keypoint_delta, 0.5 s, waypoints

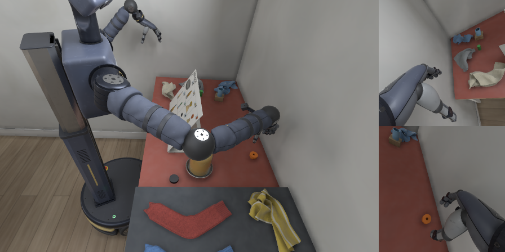R 377 628 628, -1 100 0, 63 1 78, 69, tips 15 5 125, 24 89 126, 7 89 125, -10 40 66, -21 39 59. L -207 491 1298, 0 100 0, -90 0 -43, 96, tips 15 12 123, 21 -106 124, 4 -106 125, -13 -107 122, -28 -104 102. Base. Camera 1572, 6 69 72, 100 -8 0

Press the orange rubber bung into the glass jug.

R527621513501501494504501503t500500500i500500500m500500500r500500500l500500499 L500500500 B500500500
